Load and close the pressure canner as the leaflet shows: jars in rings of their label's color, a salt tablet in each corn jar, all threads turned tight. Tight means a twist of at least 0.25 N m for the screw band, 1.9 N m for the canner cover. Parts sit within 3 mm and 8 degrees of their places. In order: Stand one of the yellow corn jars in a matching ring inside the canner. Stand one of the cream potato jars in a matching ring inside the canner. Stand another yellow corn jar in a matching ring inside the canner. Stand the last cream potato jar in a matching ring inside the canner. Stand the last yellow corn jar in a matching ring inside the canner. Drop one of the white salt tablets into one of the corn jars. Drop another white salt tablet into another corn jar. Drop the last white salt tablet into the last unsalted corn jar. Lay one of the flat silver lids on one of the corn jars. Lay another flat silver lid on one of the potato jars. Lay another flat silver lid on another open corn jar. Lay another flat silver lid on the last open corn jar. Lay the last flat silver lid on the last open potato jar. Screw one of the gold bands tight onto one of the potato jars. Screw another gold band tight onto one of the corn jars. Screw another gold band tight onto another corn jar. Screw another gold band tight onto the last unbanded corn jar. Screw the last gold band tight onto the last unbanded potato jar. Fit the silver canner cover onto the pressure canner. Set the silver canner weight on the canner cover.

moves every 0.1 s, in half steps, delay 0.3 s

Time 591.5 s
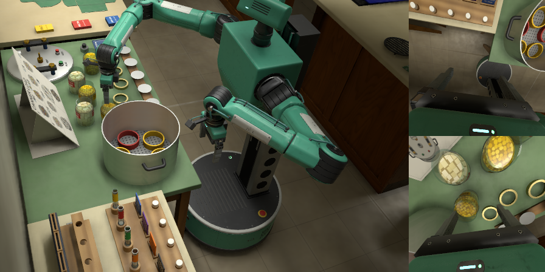C546 R424820600499600500500500600094e451757689 L531771490500600500462500592110e613731450

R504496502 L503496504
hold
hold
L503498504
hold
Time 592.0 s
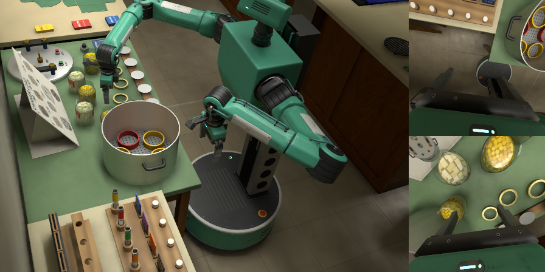C546 R424820600499600500500500600094e451757689 L531771490500600500462500592110e613731450

hold
R505498480500514500500
R507498457500528500500
R512500433500542500500
R513500420500550500500
R513500426499544502500
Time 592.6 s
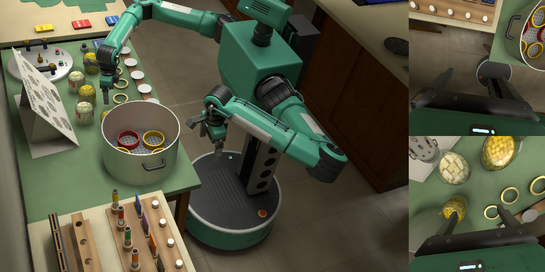C546 R424819597500600500507500600094e451757687 L531771490500600500462500592110e613731450

R510498445499534502500
R507498472498520499500
hold
hold
hold
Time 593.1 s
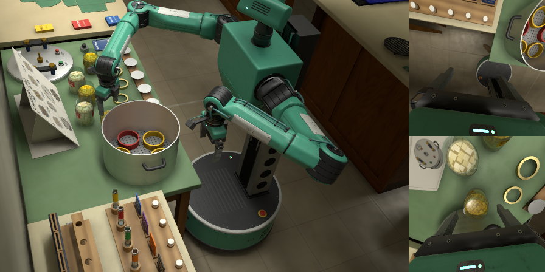C546 R427820579499600500542500591094e448758671 L531771490500600500462500592110e613731450

hold
hold
R503514504
R503528504
R503536504
R501532503
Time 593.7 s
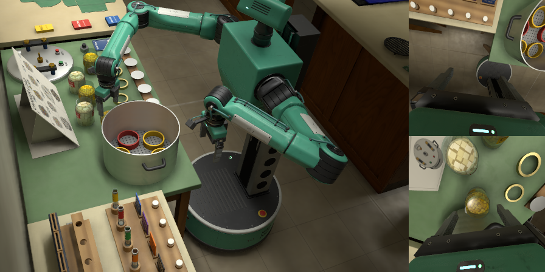C546 R427820579500600499543501590094e448758670 L531771490500600500462500592110e613731450

R501522503
R499508502499500502460
R501500503499500502460
R501498503500500500460
R501498503500500500460
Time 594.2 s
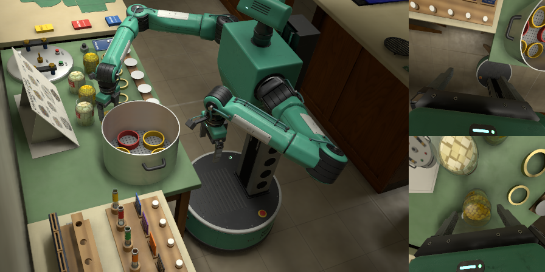C546 R427828579500600499543501590094e448762670 L531771490500600500462500592110e613731450

R501494503500500500490
R501476503500500500490
R502450501500500500490e498470495
R502412501
R504380502
